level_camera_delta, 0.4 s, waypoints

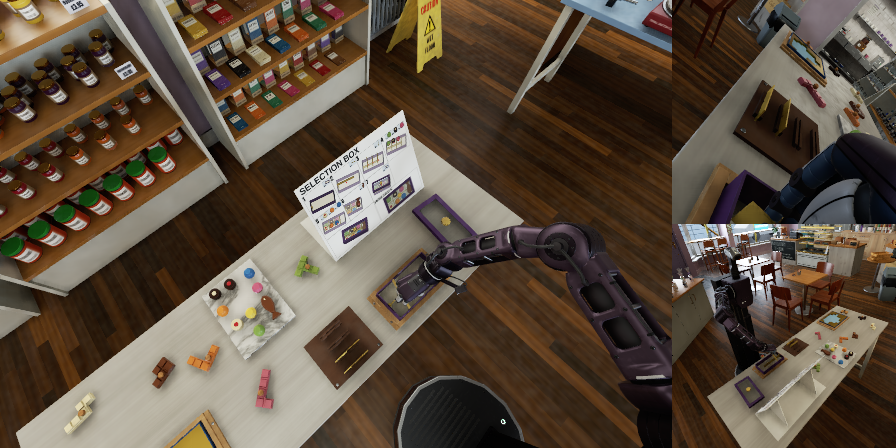R 143 945 203, -12 99 -7, -85 -14 -51, 0, tips 13 34 103, 18 43 105, 4 42 105, -8 36 47, -18 35 43. Base. Camera 1008, -6 90 43, 100 6 0

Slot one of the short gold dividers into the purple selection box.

R503502503500479500500t504526486i498484492m500486491r500499500l500500500 B500500500
